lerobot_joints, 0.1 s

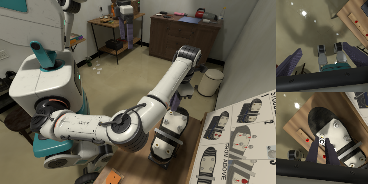R joints 113 39 -95 70 -76 105 -135, 536 -284 201, -1 0 -100, -22 -98 0, 18. L joints 154 4 -134 58 -22 104 -143, 433 81 387, 0 0 -100, 0 -100 0, 128. Torso joints 205. Base. Camera 251 -575 660, 25 67 -70, 93 -36 0
{"right_j1.pos": 113.0, "right_j2.pos": 39.2, "right_j3.pos": -94.8, "right_j4.pos": 70.3, "right_j5.pos": -76.0, "right_j6.pos": 105.3, "right_j7.pos": -135.1, "right_grip.pos": 14, "left_j1.pos": 153.8, "left_j2.pos": 3.6, "left_j3.pos": -133.6, "left_j4.pos": 58.0, "left_j5.pos": -21.7, "left_j6.pos": 104.5, "left_j7.pos": -143.0, "left_grip.pos": 100, "t1.pos": 205.4, "forward.pos": 0.0, "left.pos": 0.0, "turn_left.pos": 0.0}

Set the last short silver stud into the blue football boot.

{"right_j1.pos": 112.5, "right_j2.pos": 39.6, "right_j3.pos": -94.8, "right_j4.pos": 71.0, "right_j5.pos": -76.2, "right_j6.pos": 104.8, "right_j7.pos": -134.8, "right_grip.pos": 8, "left_j1.pos": 153.8, "left_j2.pos": 3.6, "left_j3.pos": -133.6, "left_j4.pos": 58.0, "left_j5.pos": -21.7, "left_j6.pos": 104.5, "left_j7.pos": -143.0, "left_grip.pos": 100, "t1.pos": 205.4, "forward.pos": 0.0, "left.pos": 0.0, "turn_left.pos": 0.0}
